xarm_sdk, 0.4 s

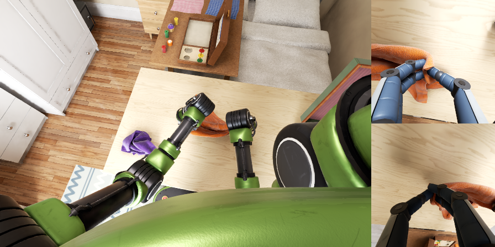R 322 -325 161, 12 6 -99, 4 100 6, 0, tips 0 -8 145, 12 -1 146, -12 5 147. L 424 -117 131, -3 -7 -100, 38 92 -7, 0, tips 0 -3 141, 12 -21 145, -12 -20 145. Base. Head -15 66. Camera 90 -17 956, 39 -10 -91, -26 -97 0
right.set_servo_cartesian([321.8, -324.9, 161.1, 176.4, 6.8, 177.4])
right.set_gripper_position(0)
right.move_thumb(0.0, -8.3, 144.9)
right.move_index(11.5, -1.1, 145.9)
right.move_middle(-11.5, 4.6, 147.0)
left.set_servo_cartesian([424.5, -117.2, 131.0, -176.0, 0.1, 157.6])
left.set_gripper_position(0)
left.move_thumb(0.0, -3.5, 140.8)
left.move_index(11.5, -20.7, 145.0)
left.move_middle(-11.5, -20.0, 144.5)
base.move(0.0, 0.0, 0.0)
head.move(-15.0, 66.0)

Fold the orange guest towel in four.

right.set_servo_cartesian([321.4, -324.4, 205.9, 176.4, 6.8, 177.4])
right.move_thumb(0.0, 19.6, 127.3)
right.move_index(11.5, -22.4, 132.6)
right.move_middle(-11.5, -19.1, 133.7)
left.set_servo_cartesian([424.1, -117.6, 174.3, -176.0, 0.1, 157.7])
left.move_thumb(0.0, -21.6, 128.5)
left.move_index(11.5, -2.2, 138.4)
left.move_middle(-11.5, -3.5, 138.9)
